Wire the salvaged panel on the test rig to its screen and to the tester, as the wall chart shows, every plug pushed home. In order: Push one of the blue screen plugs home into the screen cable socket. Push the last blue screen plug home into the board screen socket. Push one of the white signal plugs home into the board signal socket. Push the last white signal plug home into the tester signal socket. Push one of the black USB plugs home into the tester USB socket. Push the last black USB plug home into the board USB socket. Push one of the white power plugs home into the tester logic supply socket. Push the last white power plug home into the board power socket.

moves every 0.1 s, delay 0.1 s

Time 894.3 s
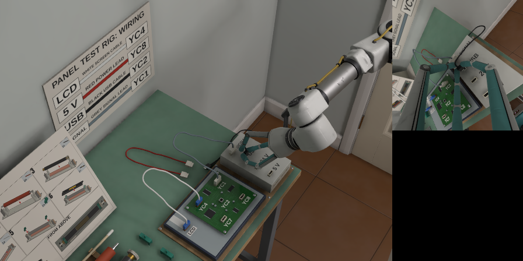C551 R532839500445575538565566463010t500491700i512507700m490504699e631766535

hold
R500501498
hold
hold
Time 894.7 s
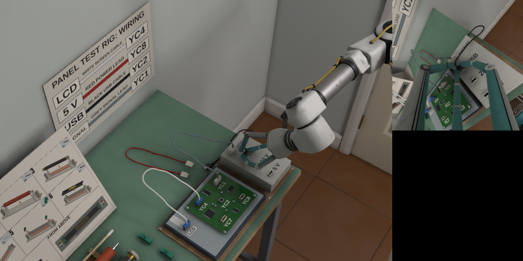C551 R532840500447575539565565462010t500491700i512507700m490504699e629766535

R500500499
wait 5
R501499498
hold
hold
hold
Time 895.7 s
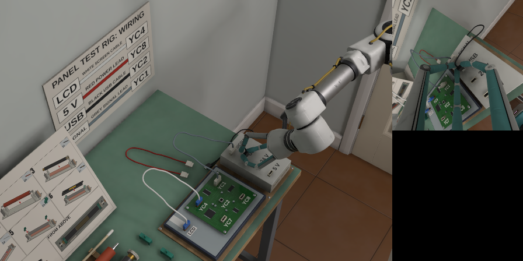C551 R532840500448575539565565462010t500491700i512507700m490504699e629766535

hold
R500500499
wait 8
R500499499
R500499500
R500499501
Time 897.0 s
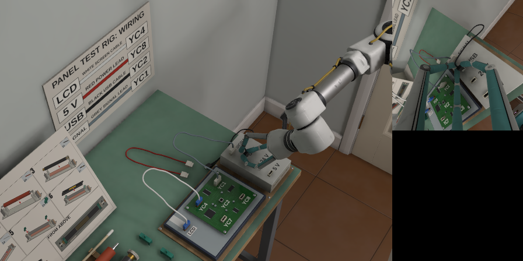C551 R532840500447575539565565462010t500491700i512507700m490504699e629766535

hold
R500499501
hold
hold
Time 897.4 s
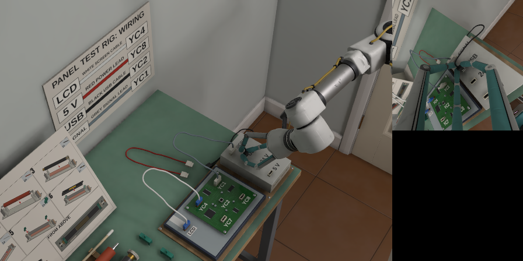C551 R531840501447575539565565462010t500491700i512507699m490504699e630766535

hold
Ri496496500m501506501
Ri494495500m502508502
Ri491493500m503511502
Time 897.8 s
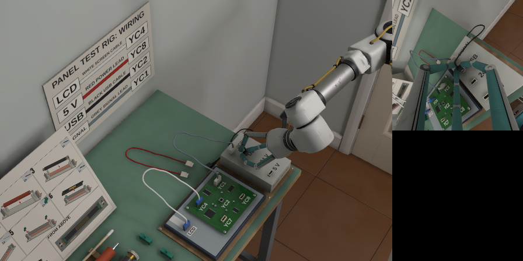C551 R531840501447575539565565462011t500491700i512507700m489503699e630766535

Ri489493498m506511501
Ri489493496m510510499
Ri489495493m513507496
hold
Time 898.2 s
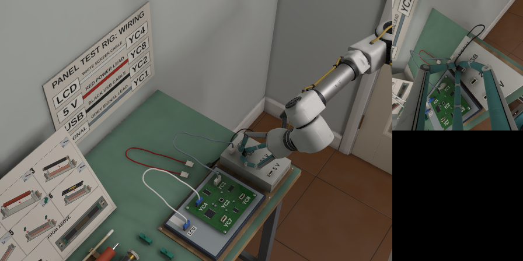C551 R531840501447575539565565462011t500491700i510504701m487509702e630766535

hold
hold
Ri499502500m504495499
Ri499503500m507492498
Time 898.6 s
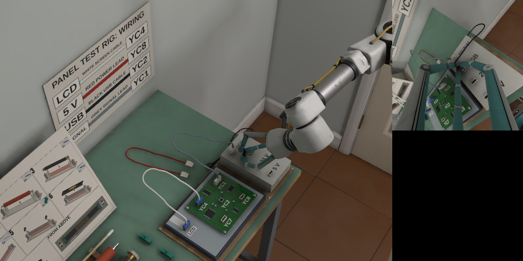C551 R531840501447575539565565462011t500491700i510504699m487509700e630766535

Ri498504500m510489497
Ri495502499m513492496
Ri491500499m514495496
Rt500501500i488496498m512503497
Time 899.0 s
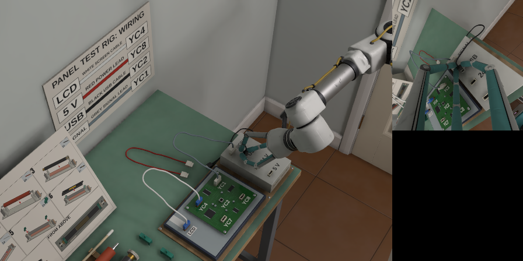C551 R532840501448576539565565462010t500491700i513509701m492499699e630766535

hold
hold
hold
Ri495491495m496511501
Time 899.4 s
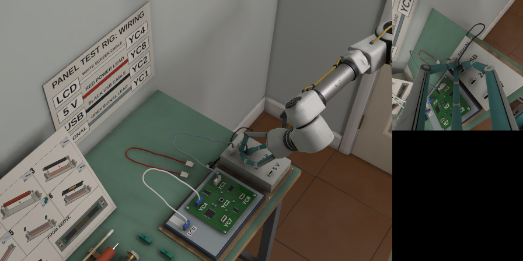C551 R531840501448576539565565462009t500491700i512510702m493499699e630766535

Ri494488494m494517501
Ri494486494m494521501
Ri490489493m498515500
Ri489496495m504501499
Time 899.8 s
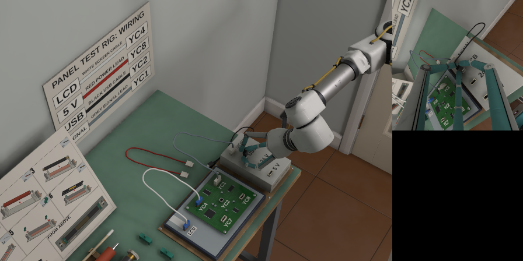C551 R531840501447575539565565462016t500491700i511499698m486518700e630766535

Ri489504498m509486498
Ri498508503m509483498
Ri502507504
Ri506503503
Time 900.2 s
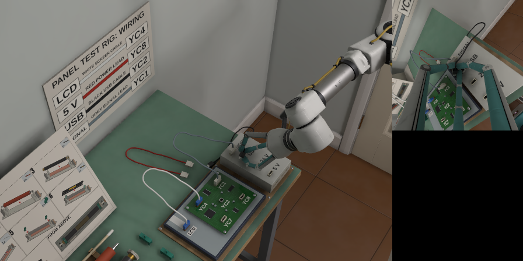C551 R531840501447576539565565462003t500491700i503503697m492507699e630766535

Rm502497500
Ri503501501
Rt500496500i503502501m502499499
Rt500488500i513507501m487508499
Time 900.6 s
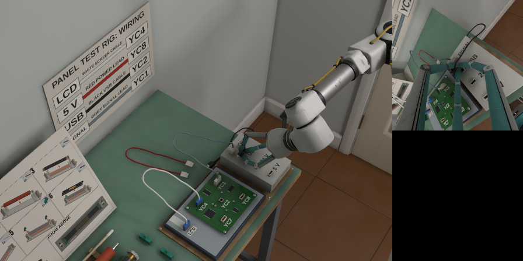C551 R531840501448576539565565462005t500491700i509505699m494504699e630766535

Rt500486500m490506497
Rt500495500i509505500m485509500
Rt500503499m492504501
Rt500506500m495502503
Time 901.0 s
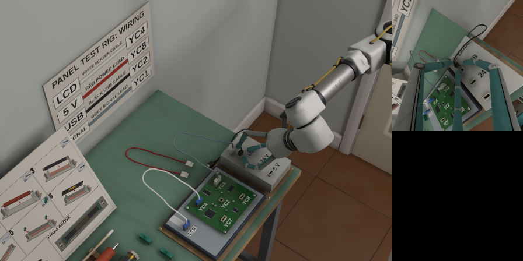C551 R531840501447576539565565462032t500479700i521512700m482511697e630766535

Rt500504500
hold
hold
hold
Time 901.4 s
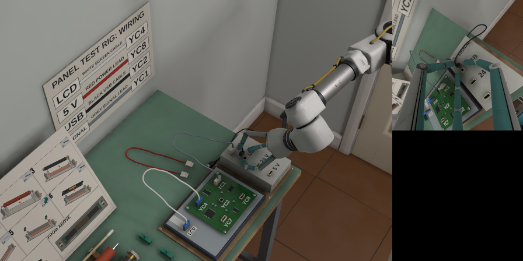C551 R531840501447575539565565462030t500485700i521512700m479512700e630766535

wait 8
R500499499499502502500e502496500
R499499500498505504500e503499500
R498499500496509507500
R497499501494512510500
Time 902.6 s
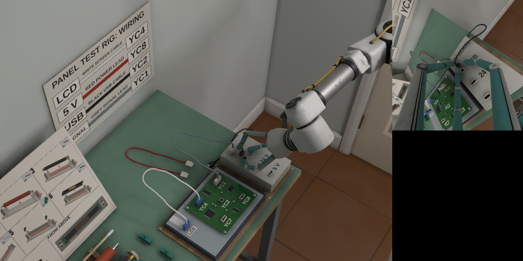C551 R531840502447575540563566459030t500485700i521512700m479512700e630766535

R496499502493515512500
R496499502493515512500
R498500501495511510500
R500500500
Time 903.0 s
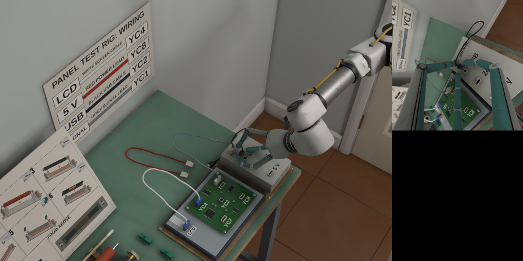C551 R530840503444571543547570446030t500485700i521512700m479512700e630769534

R502500500500503504500
R503499500
hold
hold
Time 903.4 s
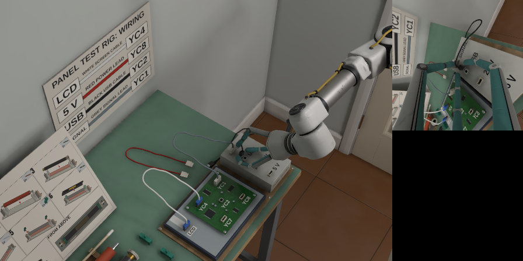C551 R530840503443569544542571444030t500485700i521512700m479512700e631770534

hold
hold
hold
hold
hold
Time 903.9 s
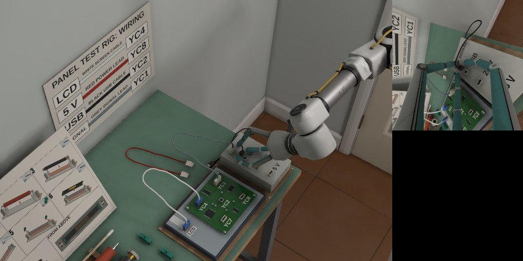C551 R530840503443569545542571444030t500485700i521512700m479512700e631770534

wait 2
R500499498499502501500
R500500498498504502500
R500500499497505502500
R500500499496506503500
hold
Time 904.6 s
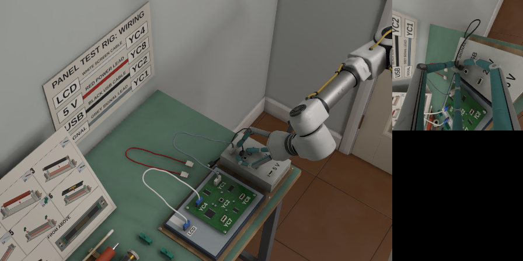C551 R530841503443569545539571441030t500485700i521512700m479512700e630771534

R501499499
hold
hold
hold
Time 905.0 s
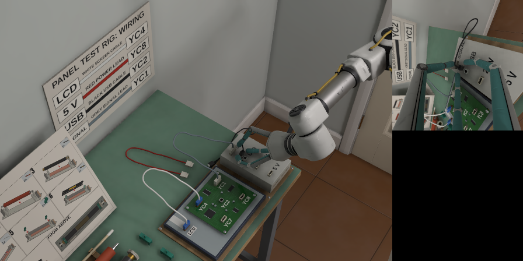C551 R530841503444569545535570438030t500485700i521512700m479512700e630771534

Ri494497500m506497500
hold
Rm505497500
hold
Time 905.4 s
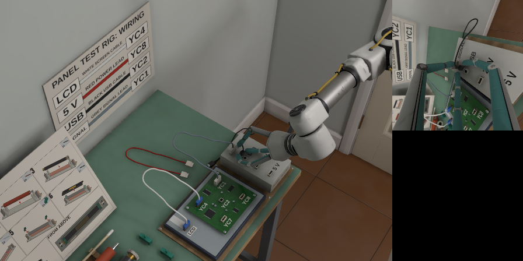C551 R530841503443569545535570438023t500485700i516510700m484510700e630771534

hold
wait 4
Ri496497500m504498500
hold
hold
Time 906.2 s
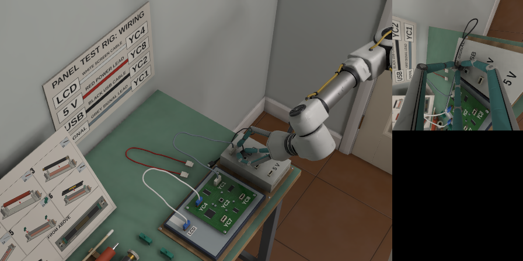C551 R530841504444569545535570438017t500485700i513507700m487508700e630771534

hold
Ri497499499m502498500
Ri496499498m503498499
Ri495499498m504497499
